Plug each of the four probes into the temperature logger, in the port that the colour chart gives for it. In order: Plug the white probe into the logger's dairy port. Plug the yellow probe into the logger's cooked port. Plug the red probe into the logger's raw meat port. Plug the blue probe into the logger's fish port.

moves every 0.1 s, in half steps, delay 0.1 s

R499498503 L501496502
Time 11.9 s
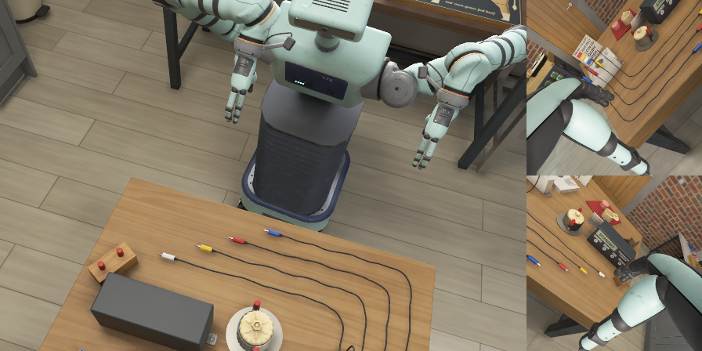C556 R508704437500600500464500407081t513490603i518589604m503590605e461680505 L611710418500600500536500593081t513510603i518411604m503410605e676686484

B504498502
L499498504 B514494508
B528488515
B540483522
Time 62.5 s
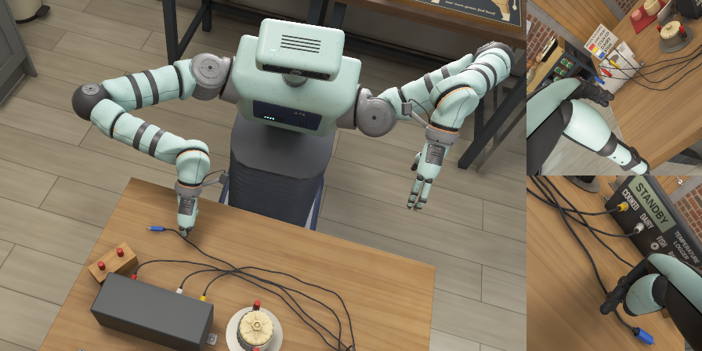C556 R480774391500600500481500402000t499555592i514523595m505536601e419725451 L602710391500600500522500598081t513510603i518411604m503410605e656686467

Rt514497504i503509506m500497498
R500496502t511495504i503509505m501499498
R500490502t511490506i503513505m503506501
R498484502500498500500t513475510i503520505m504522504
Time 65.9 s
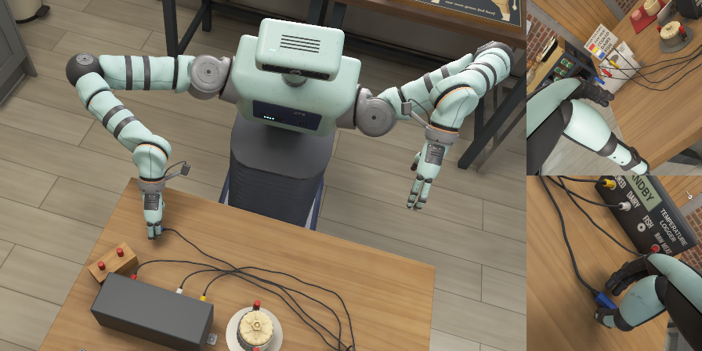C556 R460776394500600500496500400030t512518604i520561605m506561605e411722473 L602710391500600500521500598081t513510603i518411604m503410605e656686467

hold
hold
Rt501504500i500497500m500498500
Rt500506500i500494500m500495500
hold
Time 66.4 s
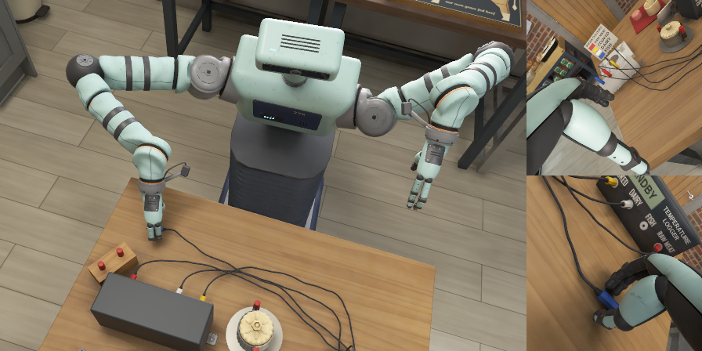C556 R460776394500600500496500400029t512519605i520560606m506560605e411722473 L602710392500600500521500598081t513510603i518411604m503410605e656686467

Rt500506500i500494500m500495500
Rt500505500i500494500m500495500
Rt500505500i500494500m500495500
Rt500506499i500494499m500495500
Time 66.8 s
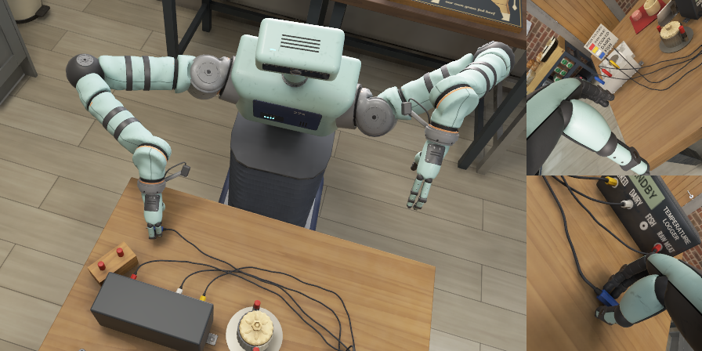C556 R460776394500600500496500400017t512524605i520553606m506553605e411722473 L602710392500600500521500598081t513510603i518411604m503410605e656686467

Rt500507499i500494499m500495500
Ri500494500m500495500
Rt500502500i500499500m500499500
Rt502519493i498492496m499493496
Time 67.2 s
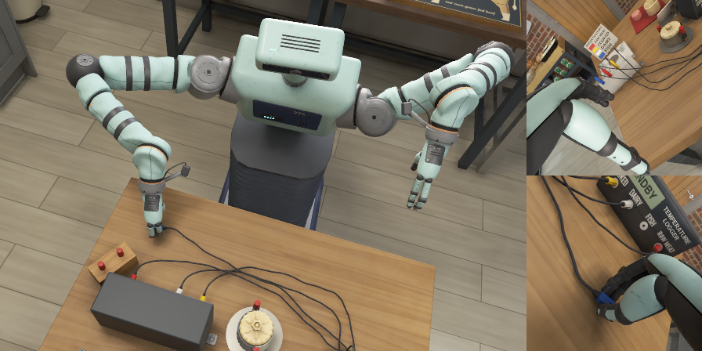C556 R460776394500600500496500400010t512526605i520548606m506549606e411722473 L602710392500600500521500598081t513510603i518411604m503410605e656686467

Rt505535482i496485492m499485491
Rt507543471i495479488m498480487
Rt507541472i497478488
Rt507541473i498477488m496480488
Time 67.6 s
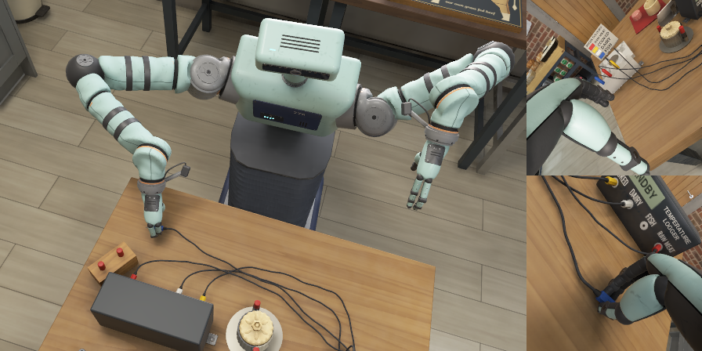C556 R460776394500600500496500400007t512529604i520548605m507549605e411722473 L602710391500600500521500598081t513510603i518411604m503410605e656686467

Rm497479487
Ri496477488
R500494500
R502480498500496500500
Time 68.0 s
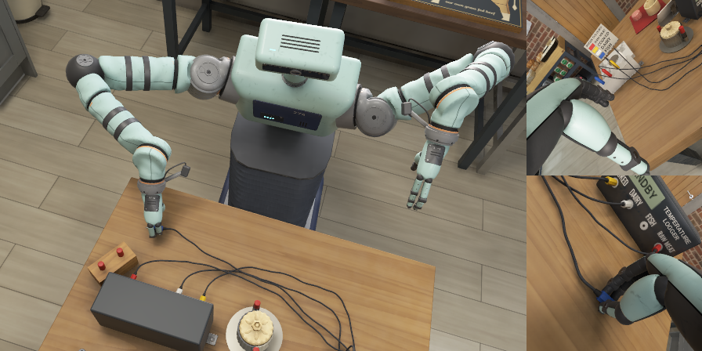C556 R460776394500600500496500400007t512529604i519548605m505549605e411722473 L602710392500600500521500598081t513510603i518411604m503410605e656686467

R503466495500488500500
R504460487500472500500
R507460479500456500500
R510466470498450500500
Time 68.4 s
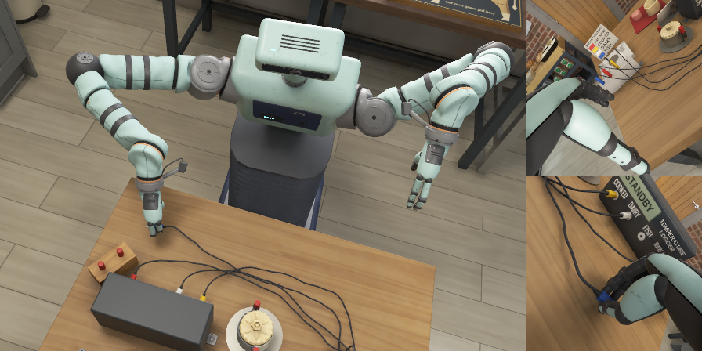C556 R460769391500600500512500401007t512529604i519548605m505549605e411721472 L602710392500600500521500598081t513510603i518411604m503410605e656686467

R513472464498448500500
R514480459500448500500
R513484455500450500500
R513488453498450500500e519522438
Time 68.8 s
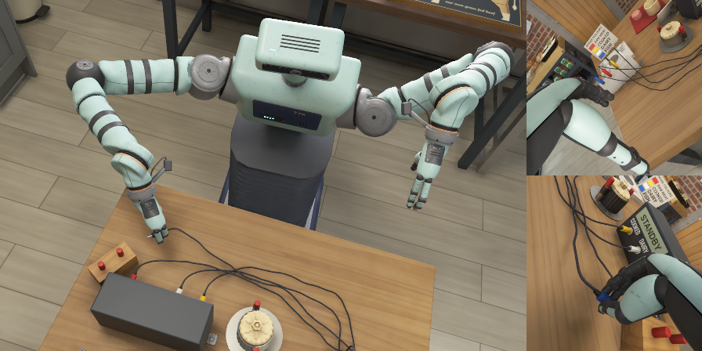C556 R464764381500600500554500416007t512529604i519548605m505549605e413724463 L602710391500600500521500598081t513510603i518411604m503410605e656686467

R513494453498448500500e523522438
R511498456498448500500
R509502456500448500500
R510506458500450502500
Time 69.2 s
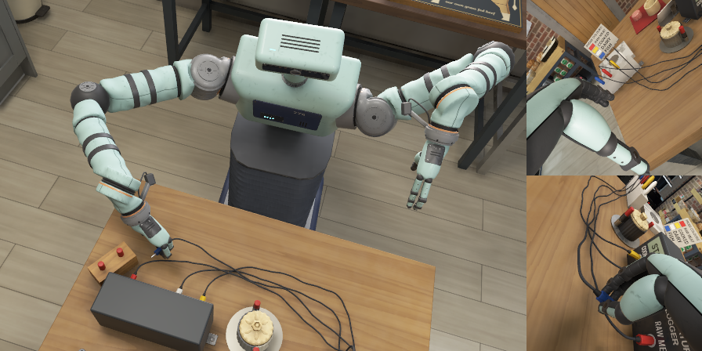C556 R466764372501600500579500439007t512529604i519548605m505549605e419730449 L602710392500600500521500598081t513510603i518411604m503410605e656686467

R508510462498452502500
R503514469498466500500
R500514476498482500500
R498508488498492500500
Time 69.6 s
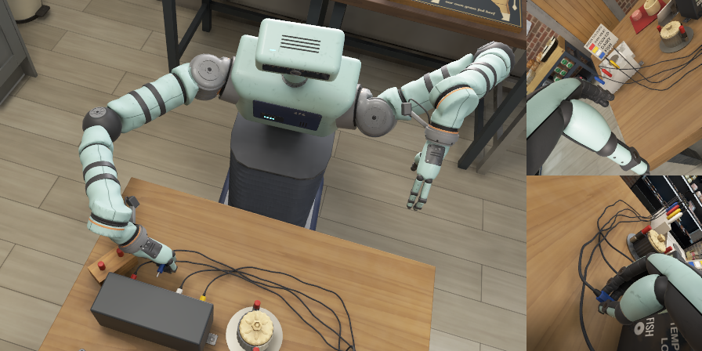C556 R467767362501600500595500467007t512529604i519548605m505549605e427734438 L602710391500600500521500598081t513510603i518411604m503410605e656686467

R500500498
hold
hold
R494496489500502502500
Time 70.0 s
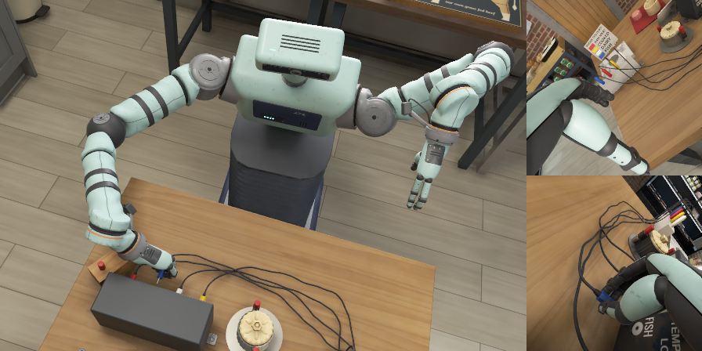C556 R467768362501600500595499468007t512529604i519548605m505549605e428734437 L602710392500600500521500598081t513510603i518411604m503410605e656686467

R492496475
R494498477500502500500
R495498483
R496496486
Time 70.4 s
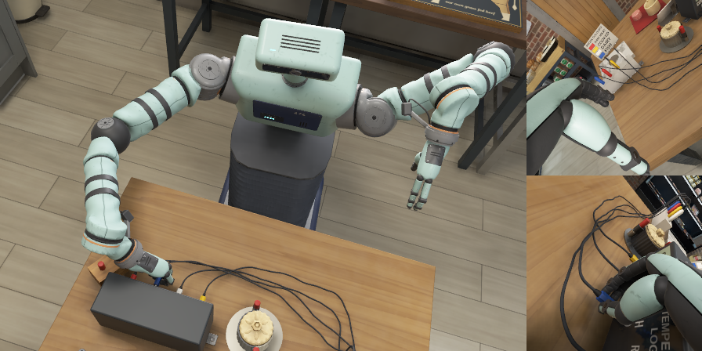C556 R465768356500600500594500467007t512529604i519548605m505549605e432734433 L602710391500600500521500598081t513510603i518411604m503410605e656686467

R496496490
R497496494
R497496494
hold
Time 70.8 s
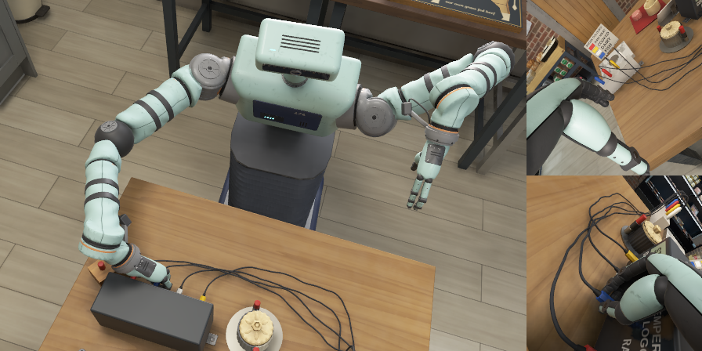C556 R465768354500600500594500467007t513529604i520548605m506549605e434734431 L602710392500600500521500598081t513510603i518411604m503410605e656686467

hold
hold
R496498499
R493498495
